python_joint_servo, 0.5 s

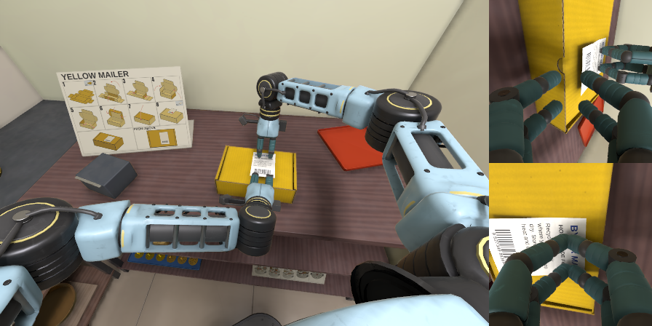R joints 88 46 -97 69 -80 87 -125, 536 -302 89, -14 10 -98, 82 -55 -18, 0, tips 19 -6 131, 19 3 129, -19 3 129, -19 -6 131. L joints 79 -8 -107 98 -160 71 93, 408 -218 103, 68 -46 -57, 47 -32 82, 19, tips 19 18 131, 19 -17 131, -19 -17 131, -19 17 131. Torso joints 673. Base. Camera 121 -33 573, 61 -29 -74, -42 -91 0
right.servo_j([1.534, 0.805, -1.697, 1.200, -1.389, 1.515, -2.176])
right.gripper.move(0.000)
right.move_thumb(0.019, -0.006, 0.131)
right.move_index(0.019, 0.003, 0.129)
right.move_middle(-0.019, 0.003, 0.129)
right.move_ring(-0.019, -0.006, 0.131)
left.servo_j([1.383, -0.146, -1.863, 1.716, -2.799, 1.240, 1.620])
left.gripper.move(0.019)
left.move_thumb(0.019, 0.018, 0.131)
left.move_index(0.019, -0.017, 0.131)
left.move_middle(-0.019, -0.017, 0.131)
left.move_ring(-0.019, 0.017, 0.131)
torso.move(0.673)
base.move(0.000, 0.000, 0.000)

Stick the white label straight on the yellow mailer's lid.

right.servo_j([1.518, 0.802, -1.703, 1.191, -1.395, 1.496, -2.182])
right.move_thumb(0.019, 0.021, 0.113)
right.move_index(0.019, -0.030, 0.103)
right.move_middle(-0.019, -0.029, 0.104)
right.move_ring(-0.019, 0.032, 0.101)
left.servo_j([1.322, -0.177, -1.956, 1.623, -2.875, 1.174, 1.686])
left.move_middle(-0.019, -0.017, 0.130)
left.move_ring(-0.019, 0.018, 0.131)
